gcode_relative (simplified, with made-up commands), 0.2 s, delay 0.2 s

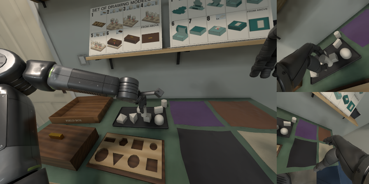R 434 -53 350, 0 0 -100, 100 0 0, 96, tips 15 -12 123, 21 106 124, 4 106 125, -13 107 122, -28 104 102. L 499 288 133, 17 6 -98, -90 -39 -18, 25, tips 15 -27 124, 23 -68 125, 6 -66 125, -10 -42 56, -22 -42 51. Base. Head 34 17. Camera 162 54 429, 72 54 -43, 56 -82 -10

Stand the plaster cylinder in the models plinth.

T2 G91 G1 X-23.3 Y-26.0 Z-4.2 A0.0 B0.0 C0.0 S10.3
